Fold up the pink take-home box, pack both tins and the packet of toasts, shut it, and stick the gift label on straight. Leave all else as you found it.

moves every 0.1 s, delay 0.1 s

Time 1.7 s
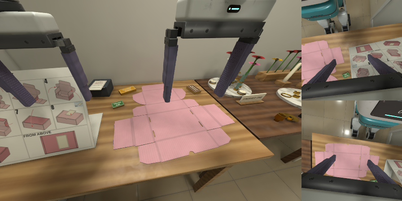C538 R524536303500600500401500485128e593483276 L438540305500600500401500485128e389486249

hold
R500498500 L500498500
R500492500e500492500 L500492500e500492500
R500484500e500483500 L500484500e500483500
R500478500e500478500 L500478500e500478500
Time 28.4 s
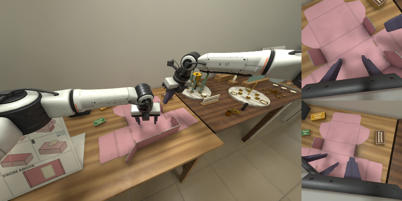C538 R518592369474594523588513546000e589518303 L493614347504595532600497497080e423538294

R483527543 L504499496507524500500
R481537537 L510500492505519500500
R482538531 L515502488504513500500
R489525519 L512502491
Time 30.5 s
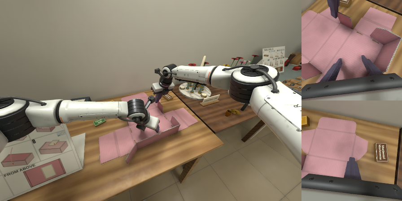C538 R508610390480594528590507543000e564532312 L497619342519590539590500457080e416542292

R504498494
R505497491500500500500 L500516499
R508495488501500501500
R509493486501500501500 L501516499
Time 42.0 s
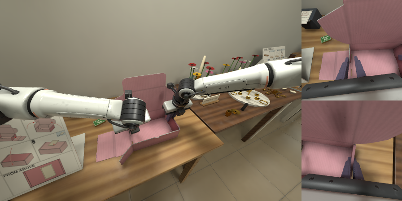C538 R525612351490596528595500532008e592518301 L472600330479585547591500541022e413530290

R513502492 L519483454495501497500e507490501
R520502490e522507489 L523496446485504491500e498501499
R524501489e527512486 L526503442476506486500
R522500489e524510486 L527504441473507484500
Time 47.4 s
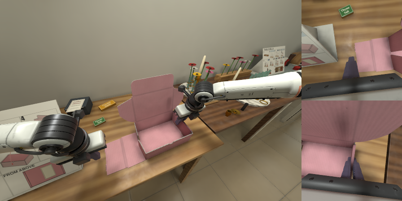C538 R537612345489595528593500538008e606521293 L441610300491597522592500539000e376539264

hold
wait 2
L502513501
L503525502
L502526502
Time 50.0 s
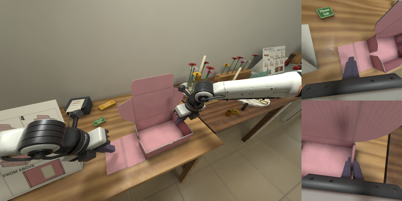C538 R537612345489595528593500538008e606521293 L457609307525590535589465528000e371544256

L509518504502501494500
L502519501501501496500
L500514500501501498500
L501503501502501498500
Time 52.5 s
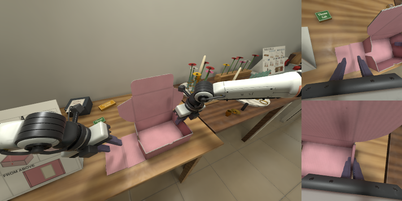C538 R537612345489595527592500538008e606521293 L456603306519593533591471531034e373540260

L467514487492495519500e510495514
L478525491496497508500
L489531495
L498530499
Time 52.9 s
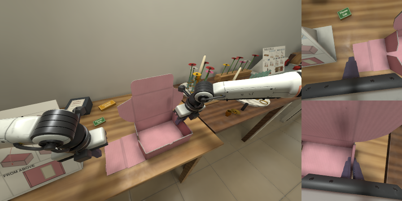C538 R536612345488595527592500538008e606521293 L442609300491597522592499539000e376537265

L502525501
L503518502
L506510503
L509503504
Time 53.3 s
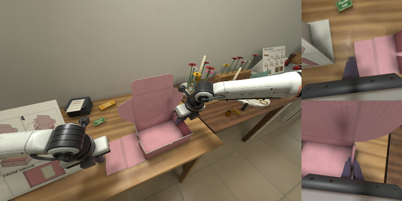C538 R536612345488595527592500538008e606521293 L442620300491597522592500539000e377543265

L513502506
L514502506
R500503499 L511501506501501499500
hold
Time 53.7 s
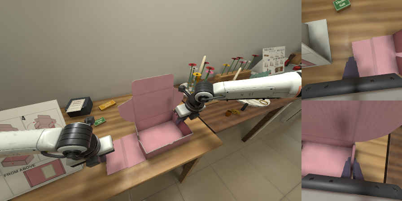C538 R537612345489595528592500538008e606521293 L445620301489597521592502540000e380544269

R498503498 L509499505
L508497504
R496503498 L507494504
R495503497 L507490504
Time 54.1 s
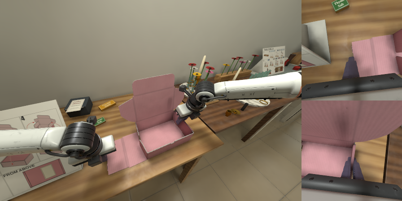C538 R538612346489595528592500538008e607521292 L446620301488597521592503539000e381544270

L508486505502501495500
L509484505504502492500
L511483506506503487500
L514484507508504483500e478497471
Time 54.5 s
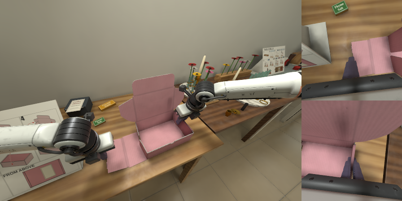C538 R538612346489595528593500538008e606521292 L447615302493597523592498538000e379542268

L519486509508505481500
L523489511508505482500
L528496513507505484500
L531506514506504486500
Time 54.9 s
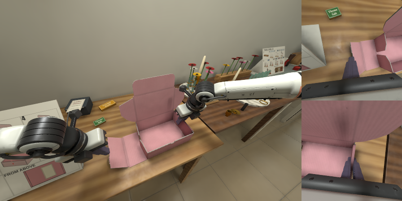C538 R538612346489595528593500538008e607522293 L451608305516593532591474532000e371541257

L521515511504503490500
L510518504503502494500
L503518502502501496500
L501514501501501497500
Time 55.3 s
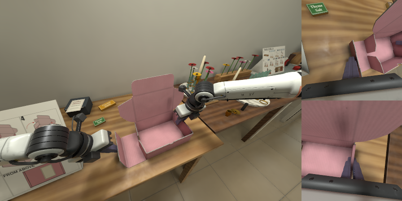C538 R537612345489595528593500538008e606521293 L460613308531588536587459526000e370547255

L502504501501501497500
L505493502501501497500
L510481504502501497500e501491504
L514473506502501496500
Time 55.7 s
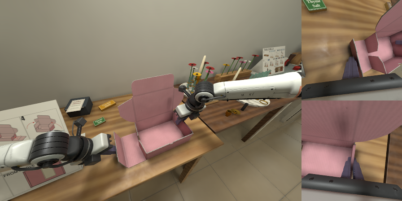C538 R537612345489595528593500538008e606521293 L461615309535586537586455524000e369549253

L520471509502501495500
L526473512503502494500
L531479515503502493500
L531487514503502493540
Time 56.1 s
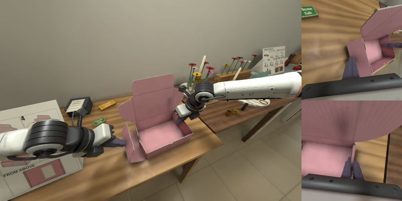C538 R537612345489595528592500538008e606521293 L469604312541582539583448521000e371545257

L514499505502501495540
L496511495502501496540
L492513493501501497540
L498510497499500499540
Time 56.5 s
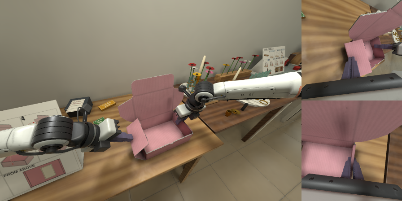C538 R537612345489595528592500538008e606521293 L475601314549577542579441517012e372547258

L502504500499500500526
hold
L501501501
hold
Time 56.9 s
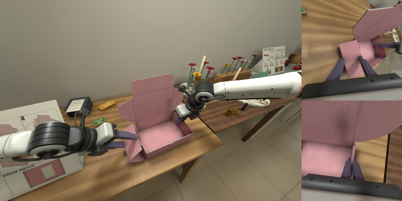C538 R537612345489595528592500538008e606521293 L474603313549577541578440517060e371548256

hold
L501480501500500500460e499487502
L498461500500500501460e497475501
L483463494498499505460
L468480488496497508460
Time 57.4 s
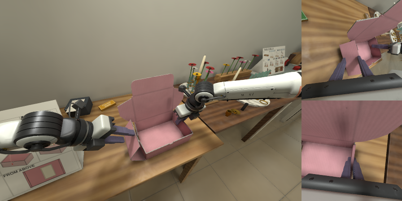C538 R537612345489595528593500538008e606521293 L473592312548577541579442517037e371543257

L464501487496497509474
L470519489497498507500
L487530496499500502500
L503534502501501498500
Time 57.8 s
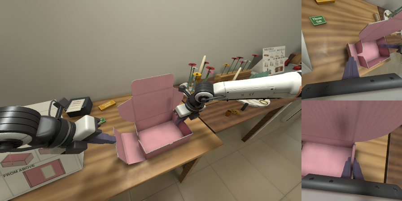C538 R537612345488595528593500538008e606521293 L459594308538584539584451523000e367539249

L512525506
L516514507500500499500
L513511506499499501500
L509513504498499504500
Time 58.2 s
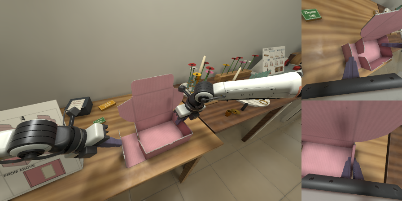C538 R537612345488595528593500538008e606521293 L465602310541582540583448521000e368544252

L506514503497499505500e512500521
L504513502
L506506503499500500500
L514492508502501495500
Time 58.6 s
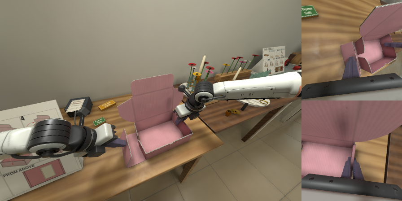C538 R537612345489595528592500538008e606521293 L468606311538584539584451523000e372545258

L523487511503502493500
L526490512503502494540
L512498504502502495540
L495505495502501496540
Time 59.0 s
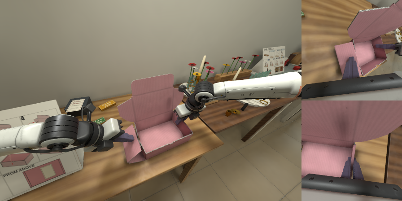C538 R537612345488595528593500538008e606521293 L477601315546579541580443518000e375546262

L491505493502500497540
L496502497501500499537
hold
hold
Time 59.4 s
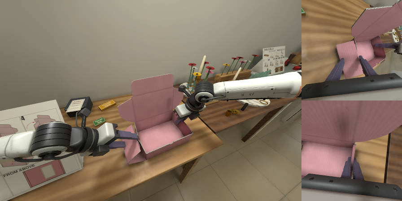C538 R537612345488595528592500538008e606521293 L475603313549576542578440517060e372548257

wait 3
L500501501
hold
L500502501
hold
L500501501
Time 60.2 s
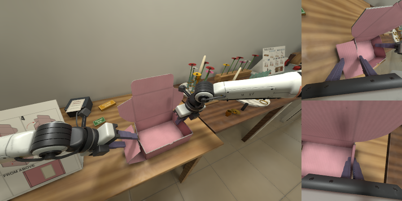C538 R537612345488595528592500538008e606521293 L475603313549577542579440517060e372548257

hold
L499500500500500499525
L493496497500501498500
L489494493501501497540
L494498495502501496540
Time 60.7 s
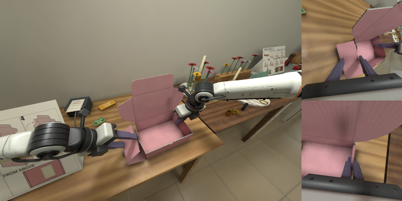C538 R537612345488595528592500538008e606521293 L473602312550576541578439517060e370548255

L502506498502501496540
L506512501501501497538
L509513503500500499500e504505508
L515509506
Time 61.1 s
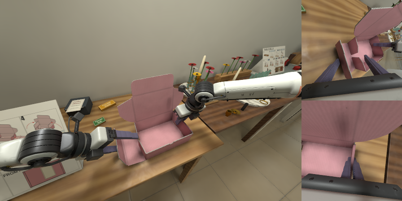C538 R537612345488595528592500538008e606521293 L473604311555572542575435514100e368550250

L520503509500500500497
L517496509
L513491507500500500465
L508491506499499502500
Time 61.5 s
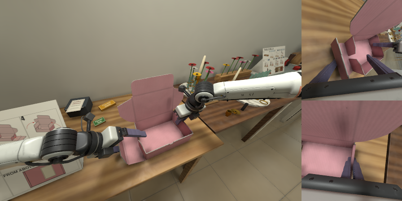C538 R537612345489595528592500538008e606521293 L480605314555572542575435514120e373552258

L505493505499499503460
L501497504498499505468
L499499502498499505500
L500499501499499503497
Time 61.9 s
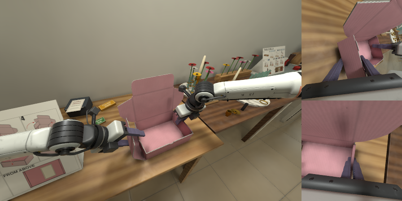C538 R537612345488595528593500538008e606521292 L482603316550576541578439517065e377550264

L500499500500500501500
hold
hold
L505494502502501495527
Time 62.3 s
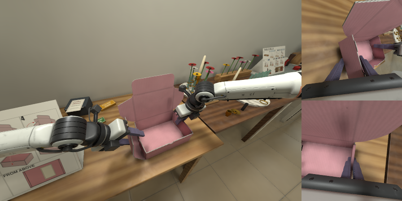C538 R537612345488595527593501538008e606521292 L482603316548578541579442518063e378549266

L510488504504503491540
L512484504505504489540
L513482503506504488540e494502490
L513483503506503488533
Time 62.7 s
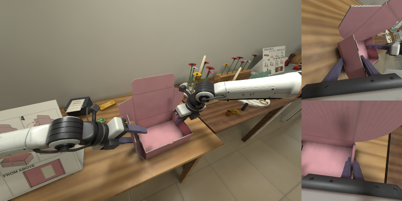C538 R537612345488595527593501538008e606522292 L485598317557571542573433513082e376550263

L512486504505503489500
L511490504504503491500
L509494504503502493500
L506498503
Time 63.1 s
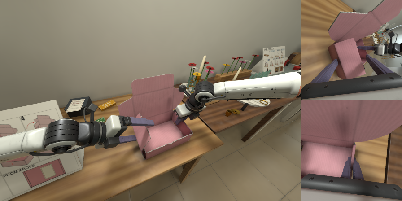C538 R537612345488595528593501538008e606521293 L490592318569557544562422505115e374552260

L503500501
L501500500500500499500
hold
hold
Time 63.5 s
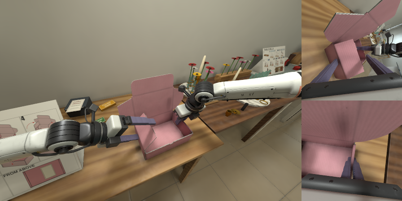C538 R537612345488595528592500538008e606521293 L492591319571555544560420503115e374553260

L498503499502501496485
L496506498504502492465
L494510499503501493500
L494511500501501496460
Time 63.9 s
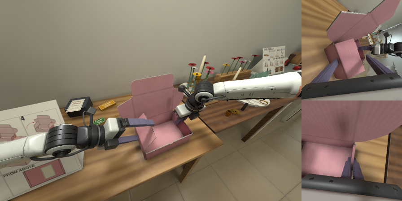C538 R537612345488595528592500538008e606521293 L491592318575549545555416500115e372555256

L496509500501501498476
L498508501500500500500
L500508502497498505500
L502506502495497511500e507495517
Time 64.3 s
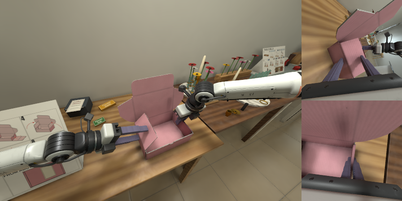C538 R537612345489595528592500538008e606521293 L488597318577546545552415499070e371557252

L504505503492495518500e518488534
L504506504490494523500e529483546
L503504503493496517500
hold
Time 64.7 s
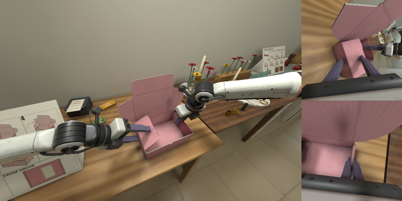C538 R537612345489595528593500538008e606521293 L489599319559568543571431512070e378552265

hold
hold
L501504504495491510500
L502507506491486522500
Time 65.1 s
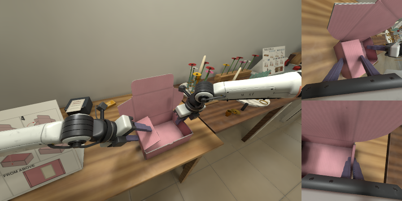C538 R537612345489595528593500538008e606521293 L490600319555572542575435514070e381551269

L503506508496495528500
L501506508501509531500e549471535
L497508508503519534500e549469528
L494507507504523537500
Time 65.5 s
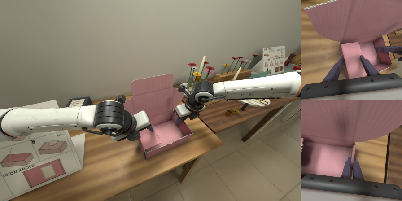C538 R537612345489595528593500538008e606521293 L490602322521589541593468521070e401542286

L491506506503525536500
L490505505502526534500
L489501504503526533500
L489498503503526531500
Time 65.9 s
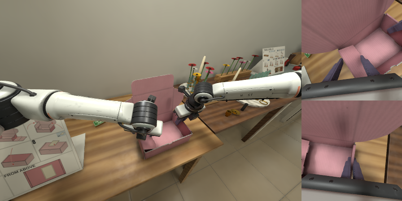C538 R537613345489595528593500537008e606521293 L487606325487589543597521485070e421532293

L490495502501525528500
L491494500499523525500
L490498497499520521500
L489502495498516517500
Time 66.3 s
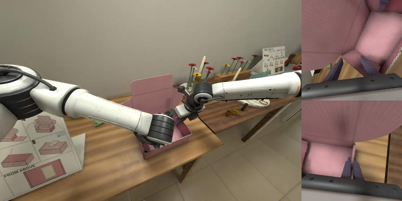C538 R536613345489595528593500537008e605521293 L484603326470578555568557454070e433525294

L487506494497512513500
L487506495496508510500
L488507496495505508500
L490509497496502506500
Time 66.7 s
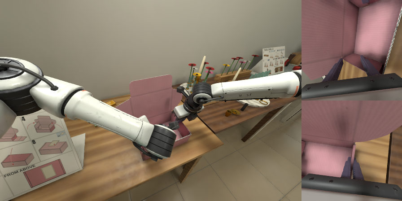C538 R535613344488595528593500538008e605521294 L482603325470574560548567442071e435522293

L491514497
L492521498
L492525497
L492526497497499503500
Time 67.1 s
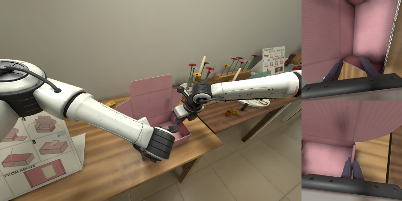C538 R535613344488595528593500538008e605521294 L482606325469574560544567440071e436524294

L492528496
L492529496
hold
hold
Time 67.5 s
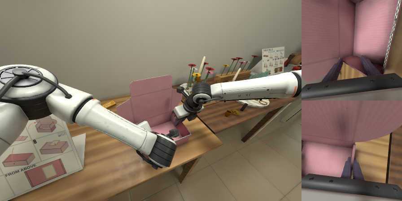C538 R535613345488595528593500538008e605522295 L482608326467569565542572445074e439526295

hold
L494527495489500499506
hold
hold
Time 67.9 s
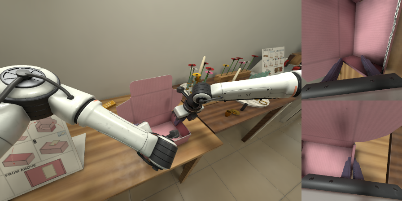C538 R535613345488595528593500538008e605522295 L481608326466568565542573446074e440526295

hold
L494528494
L494529494
hold
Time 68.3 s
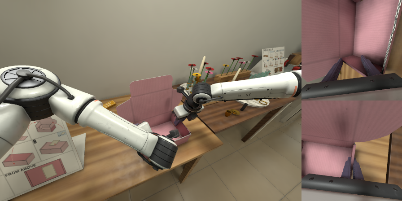C538 R535613345488595528593500538008e605522295 L481608326466568565543573446074e440526295

hold
hold
hold
hold
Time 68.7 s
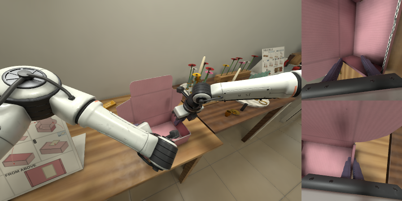C538 R535613345488595528593500538008e605522295 L481608326466567566542573447074e440527295

hold
hold
hold
hold
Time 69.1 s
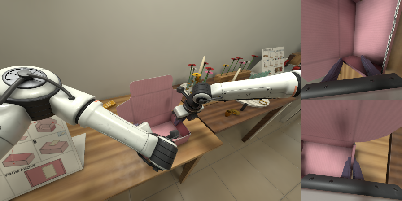C538 R535613345488595528593500538008e605522295 L481608326466567566542573447074e440527295

hold
hold
hold
hold
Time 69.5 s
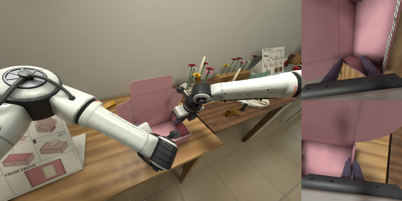C538 R535613345488595528593500538008e604522295 L481608326466567566542573447074e440527295

L494512495488501498510
L494498497488501497500
L496490499491493492500e480489497
L499486500495484486503
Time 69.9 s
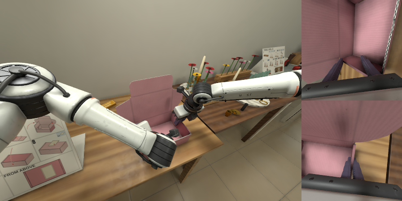C538 R535613344488595527593501538008e605521293 L482607325468571563543570443072e437524294

L502493496497480480500
L502501492498479477500
L502505490499479477500
L502506491499477477487
